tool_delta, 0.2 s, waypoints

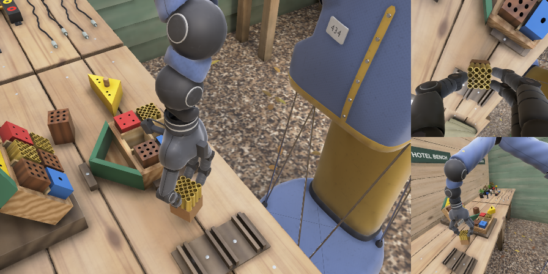R -37 676 509, 1 100 0, 51 0 86, 46, tips 0 -35 176, 15 34 178, -15 33 178. Camera 797, 0 72 69, 100 -1 0

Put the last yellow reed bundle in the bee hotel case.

R531516459500500513485t500514496i500490497m500490497
